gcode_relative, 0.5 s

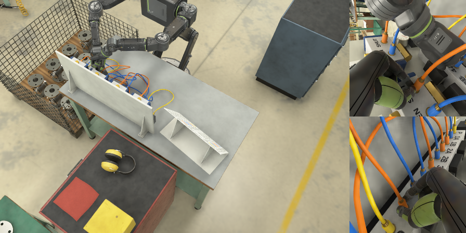R 661 -91 861, 66 -17 -73, -3 97 -26, 2, tips 19 34 124, 17 56 126, 6 45 63, -10 43 56, -22 41 51. L 667 -48 1030, 62 20 -76, -1 97 25, 0, tips 17 -42 122, 17 -52 123, 7 -45 64, -10 -42 57, -22 -41 52. Base. Camera 1372 947 2550, -41 -24 -88, -56 83 3

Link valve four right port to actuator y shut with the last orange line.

T1 G91 G1 X0.0 Y0.0 Z0.0 A0.0 B0.0 C0.0 S0.0
T2 G91 G1 X0.0 Y0.0 Z0.0 A0.0 B0.0 C0.0 S26.7
T2 M100 (thumb) -3.0 28.2 5.1
T2 M100 (index) -4.6 -27.7 5.2
T2 M100 (middle) -1.0 1.1 8.4
T2 M100 (ring) 0.1 0.8 4.1
T2 M100 (little) -0.3 2.0 4.6
